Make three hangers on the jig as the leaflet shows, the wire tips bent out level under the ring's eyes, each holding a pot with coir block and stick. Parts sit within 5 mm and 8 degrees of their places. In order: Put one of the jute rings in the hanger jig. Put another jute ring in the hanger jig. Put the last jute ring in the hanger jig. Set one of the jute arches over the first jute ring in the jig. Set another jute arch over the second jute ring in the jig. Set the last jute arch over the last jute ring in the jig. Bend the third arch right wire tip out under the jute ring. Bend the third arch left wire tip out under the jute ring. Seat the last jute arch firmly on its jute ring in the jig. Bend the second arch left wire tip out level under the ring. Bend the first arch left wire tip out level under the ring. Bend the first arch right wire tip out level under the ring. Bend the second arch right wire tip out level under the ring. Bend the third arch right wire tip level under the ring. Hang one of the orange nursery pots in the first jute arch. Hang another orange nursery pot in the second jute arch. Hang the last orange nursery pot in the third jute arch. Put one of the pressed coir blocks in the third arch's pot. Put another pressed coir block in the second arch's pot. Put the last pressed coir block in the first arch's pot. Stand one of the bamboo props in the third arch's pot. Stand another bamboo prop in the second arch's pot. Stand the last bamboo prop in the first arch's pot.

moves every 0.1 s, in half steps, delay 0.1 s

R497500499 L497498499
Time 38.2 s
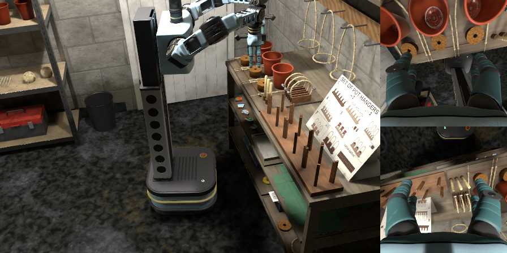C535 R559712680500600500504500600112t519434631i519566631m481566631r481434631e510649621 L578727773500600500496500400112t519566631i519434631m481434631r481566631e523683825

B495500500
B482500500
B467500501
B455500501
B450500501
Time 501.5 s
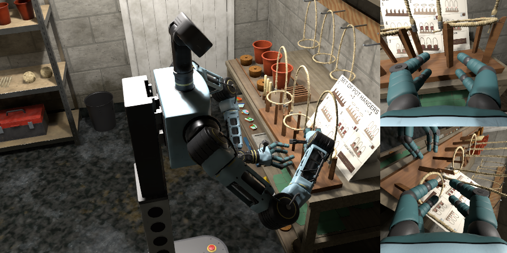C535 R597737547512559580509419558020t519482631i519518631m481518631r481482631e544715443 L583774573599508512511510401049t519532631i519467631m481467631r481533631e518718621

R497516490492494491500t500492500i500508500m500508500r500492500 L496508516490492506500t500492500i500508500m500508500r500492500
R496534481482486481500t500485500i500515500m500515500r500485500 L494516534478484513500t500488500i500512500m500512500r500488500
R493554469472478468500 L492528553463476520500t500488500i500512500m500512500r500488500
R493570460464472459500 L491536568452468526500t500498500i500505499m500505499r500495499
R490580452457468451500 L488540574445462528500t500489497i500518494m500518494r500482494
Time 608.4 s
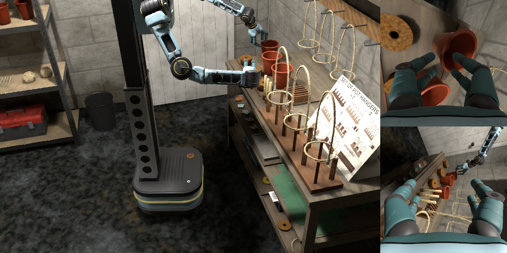C535 R550725669502538592519409537100t519442631i519558631m481558631r481442631e474691624 L589753817542588521579453540030t519523631i519477631m481477631r481523631e499669818

L518544510
L519544509t500494500i500505500m500505500r500495500
L513530506t500494500i500505500m500505500r500495500
Lt500494500i500505500m500505500r500495500
Lt500494500i500505500m500505500r500495500
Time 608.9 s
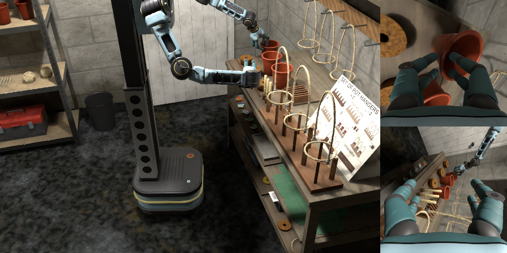C535 R550726669502538592519409537100t519442631i519558631m481558631r481442631e474691624 L593761819542588521579453539016t519515631i519483631m481483631r481517631e504673808

Lt500494500i500505500m500505500r500495500
Lt500494500i500505500m500505500r500495500
Lt500494500i500505500m500505500r500495500
Lt500495500i500505500m500505500r500495500
Lt500500499i500500499m500503500r500495500
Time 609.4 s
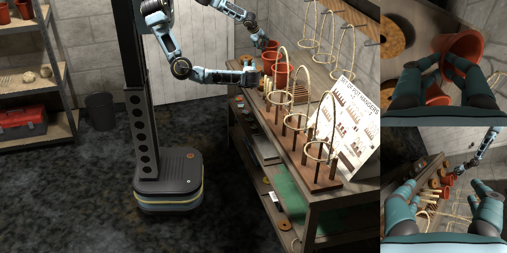C535 R550725669502538592519409537100t519442631i519558631m481558631r481442631e474691624 L593762819542588521579453539003t519508632i519489631m481489631r481511631e504673807

L496484500t500496498i500505498m500505498r500496498
L496462500t500493497i500510496m500509496r500492496
L496434500
L496408500e484454560
L495390499e485446562
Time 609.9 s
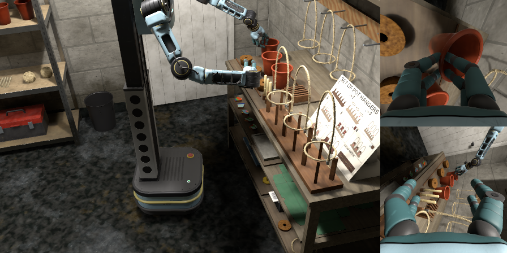C535 R550725669502538592519409537100t519442631i519558631m481558631r481442631e474691624 L593755819542588521579453539000t519507631i519490631m481491631r481509631e502669815

L492382495
L487384487
L479386473498502501500
L464396451498506501500
L448412428500508500500
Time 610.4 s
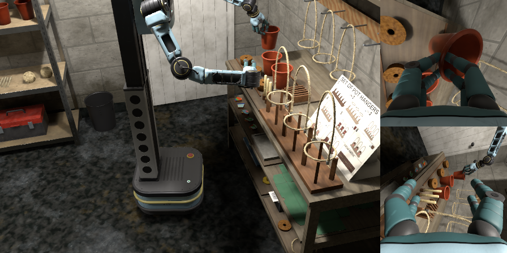C535 R550725669502538592519409537100t519442631i519558631m481558631r481442631e474691624 L592735817543588521579452539000t519507631i519490631m481491631r481509631e498661824

L434434407500510500500
L425454393500512500500
L420470384498512501500
L419478383499512503500
L419484378499512503500
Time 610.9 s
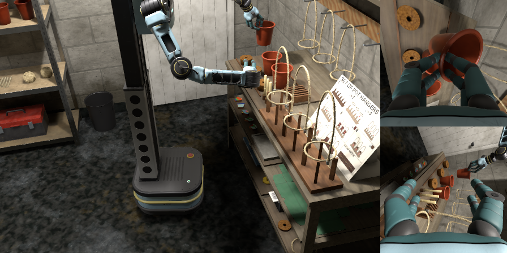C535 R550725669502538592519409537100t519442631i519558631m481558631r481442631e474691624 L578721797544588518582452532000t519507631i519490631m481491631r481509631e493656831

L421486377500512500500
L422488376500514500500
L424490375500514500500
L427494371498514501500e537522460
L430498369498514501500
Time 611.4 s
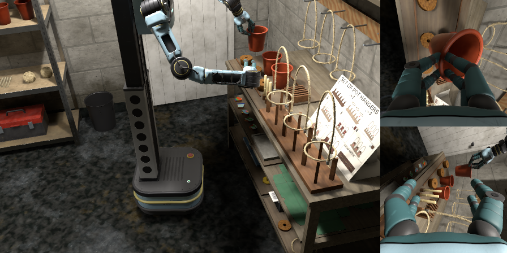C535 R550725669502538592519409537100t519442631i519558631m481558631r481442631e474691624 L563718772546588514584452525000t519507631i519490631m481491631r481509631e496660827

L435500369498514501500
L437502370500514500500
L440504371500516500500
L442506367500516500500
L446508372498514501500
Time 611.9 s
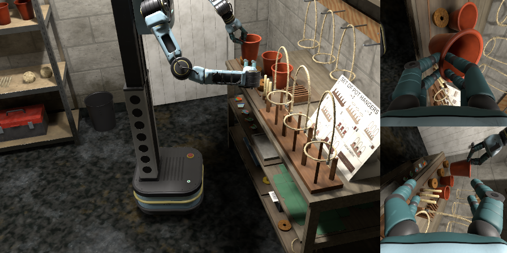C535 R550725669502538592519409537100t519442631i519558631m481558631r481442631e474691624 L550719745547588509586452516000t519507631i519490631m481491631r481509631e506667812

L450508383498514501500
L457508400500512500500
L465506421500510500500
L475502445
hold
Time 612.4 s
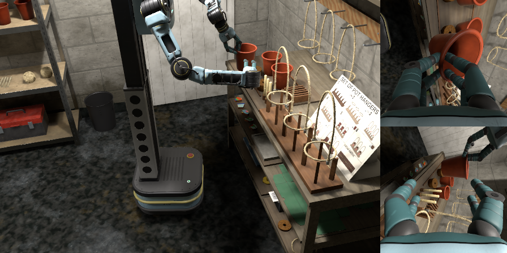C535 R550726669502538592519409537100t519442631i519558631m481558631r481442631e474691624 L542721724547588506588453509000t519507631i519490631m481491631r481509631e510671798

L491500489
hold
hold
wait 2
L499498503
L499498505
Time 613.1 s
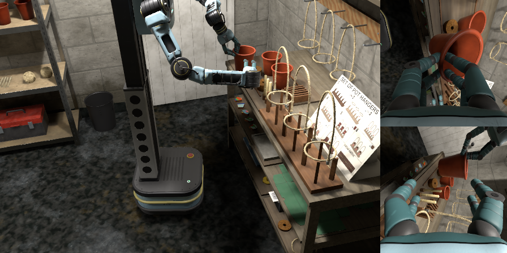C535 R550725669502538592519409537100t519442631i519558631m481558631r481442631e474691624 L540721720547588505588453508000t519507631i519490631m481491631r481509631e511672794

hold
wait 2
L498500501
hold
hold
B500498500
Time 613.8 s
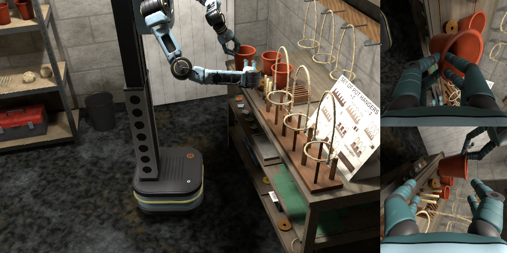C535 R550725669502538592519409537100t519442631i519558631m481558631r481442631e474691624 L540721721547588505588453508000t519507631i519490631m481491631r481509631e511672794

B501495500
B503489500
B505483500
B506478500
B507473500
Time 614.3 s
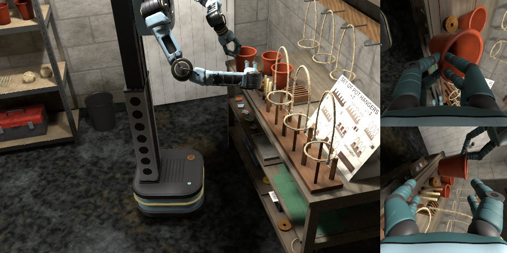C535 R551725664502538592519409537100t519442631i519558631m481558631r481442631e475691620 L541721716547588505588453508000t519507631i519490631m481491631r481509631e512672790

B508468500
B509463500
B510458500
B512454500
B513450500
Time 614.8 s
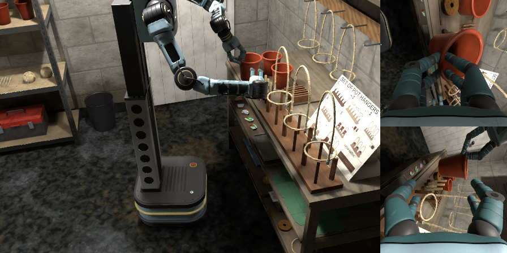C535 R555725643502538592519409537100t519442631i519558631m481558631r481442631e478691601 L545721695547588505588453508000t519507631i519490631m481491631r481509631e515672771

B514447500
B514444500
B515441500
B515439500
B516437500
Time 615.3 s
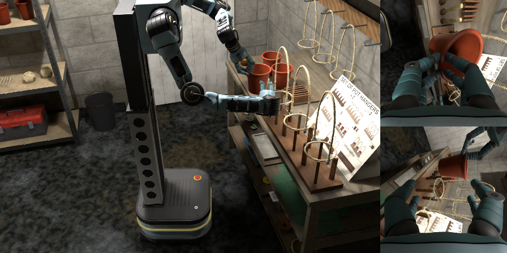C535 R563725608502538592519409537100t519442631i519558631m481558631r481442631e486691564 L552721660547588505588453508000t519507631i519490631m481491631r481509631e523672734

B516436500
B517435500
B517435500
B516436500
B516437500
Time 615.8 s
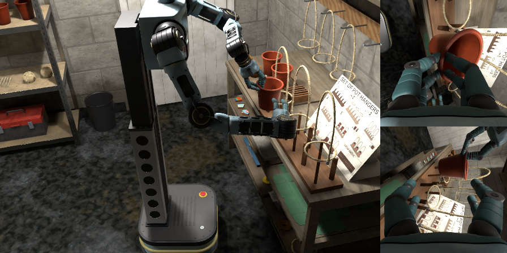C535 R569726575502538592519409537100t519442631i519558631m481558631r481442631e492691535 L559721627547588505588453508000t519507631i519490631m481491631r481509631e529672705

B516438500
B515439501
B515442501
B514445500
B513448499
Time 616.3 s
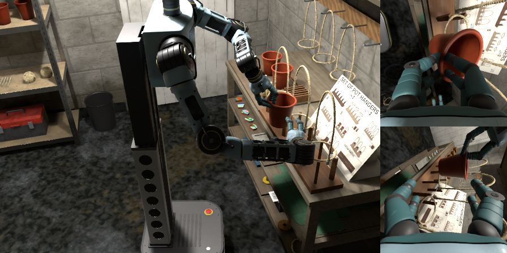C535 R577726539502538592519409537100t519442631i519558631m481558631r481442631e500691494 L566721590547588505588453508000t519507631i519490631m481491631r481509631e537672665

B512451500
B512455500
B511459500
B509464500
B508469500
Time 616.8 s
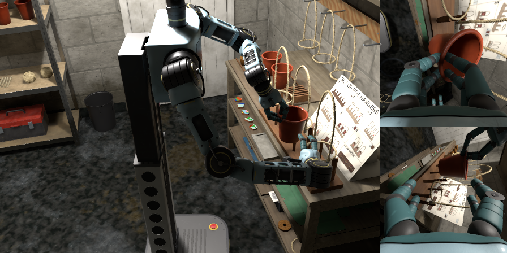C535 R581726516502538592519409537100t519442631i519558631m481558631r481442631e504691474 L571721568547588505588453508000t519507631i519490631m481491631r481509631e541672644

B507474500
B505479500
B503485500
B502491500
hold
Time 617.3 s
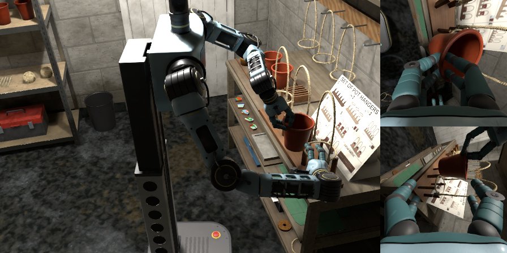C535 R584726504502538593519409537100t519442631i519558631m481558631r481442631e507691459 L573721556547588505588453508000t519507631i519490631m481491631r481509631e544672630

hold
hold
hold
hold
hold
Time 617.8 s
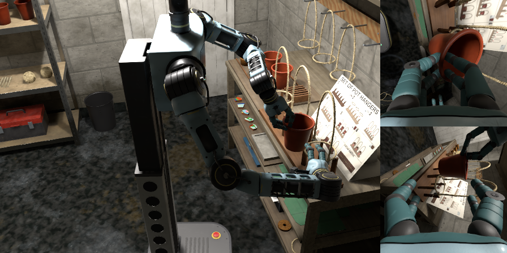C535 R584725504502538592519409537100t519442631i519558631m481558631r481442631e507691460 L573721556547588505588453508000t519507631i519490631m481491631r481509631e544672630

hold
hold
hold
L521502504
L546504503
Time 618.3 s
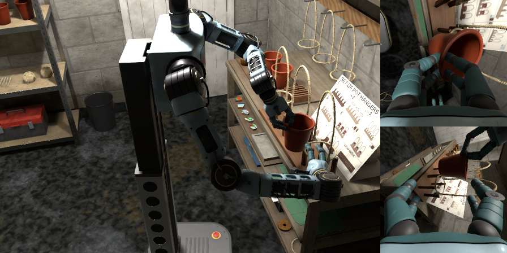C535 R584725504502538592519409537100t519442631i519558631m481558631r481442631e507691459 L574721556547588505588453508000t519507631i519490631m481491631r481509631e544672630

L571508502501500497500
L585510503501502497500
L594512503502502496500
L594516503
L578536503
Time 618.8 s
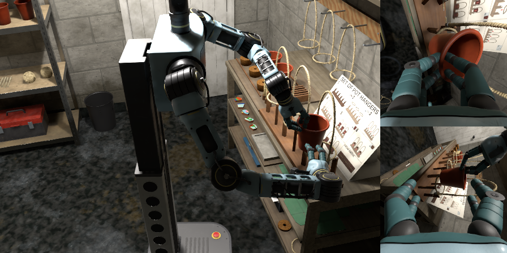C535 R584726504502538592519409537100t519442631i519558631m481558631r481442631e507691459 L589723556547588506588452507000t519507631i519490631m481491631r481509631e546670628

L558558503500502496500
L533580501
L515592503
L503592501499500498500
L497586502
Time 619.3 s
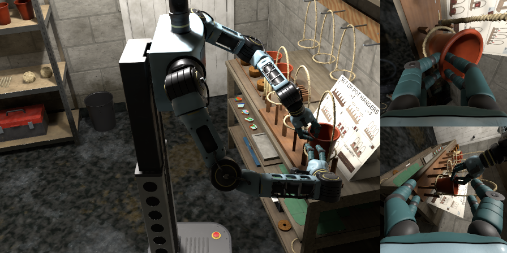C535 R584725504502538592519409537100t519442631i519558631m481558631r481442631e507691459 L599737556549587506587451506000t519507631i519490631m481491631r481509631e545673623

L497570502
L495558503
L497546502
L497540502
L497526502
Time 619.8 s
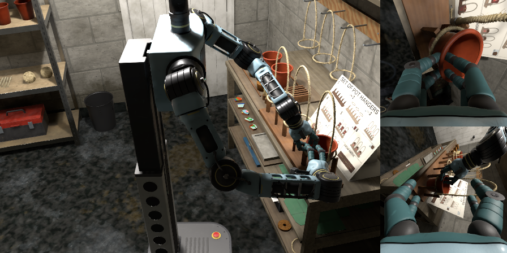C535 R584725504502538592519409537100t519442631i519558631m481558631r481442631e507691459 L599752556549587506587451507000t519507631i519490631m481491631r481509631e542678619

hold
hold
hold
hold
Lt500496498i500506497m500506497r500495497
Lt500499499i500502499m500502499r500498499
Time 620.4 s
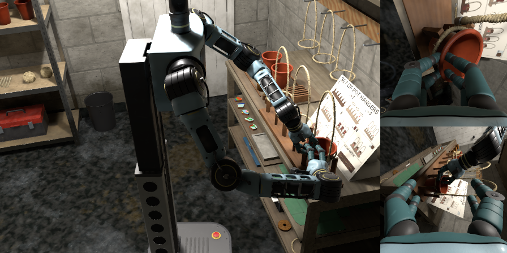C535 R584725504502538592519409537100t519442631i519558631m481558631r481442631e507691459 L599753556549587506587451507000t519507631i519490631m481491631r481509631e542679618

Lt500501500i500499500m500499500r500501500
Lt500503500i500497500m500497500r500503500
Lt500505500i500495500m500495500r500505500
Lt500514500i500487500m500487500r500512500
Lt500511500i500490500m500486500r500510500
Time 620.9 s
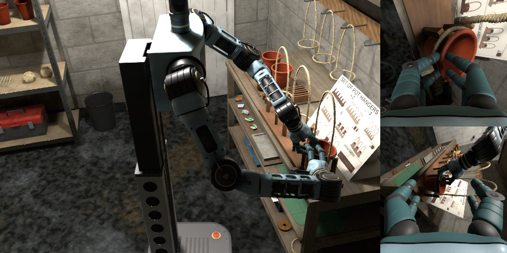C535 R584725504502538592519409537100t519442631i519558631m481558631r481442631e507691459 L599753556549587506587451507009t519512632i519486631m481488631r481513631e542679618

Lt500506500i500490500m500487500r500505500
Li500493500
Lm500501500
L498496501t500500499i500502500m500504500
L488482500i500504500m500505500
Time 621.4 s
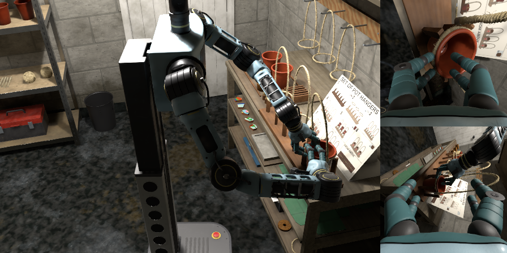C535 R584726504502538592519409537100t519442631i519558631m481558631r481442631e507691459 L599753556549587506587451507029t519520631i519475631m481477631r481520631e542679618

L478466499i500505500
L464454498i500503500
L453450495
L441450491
L433450488
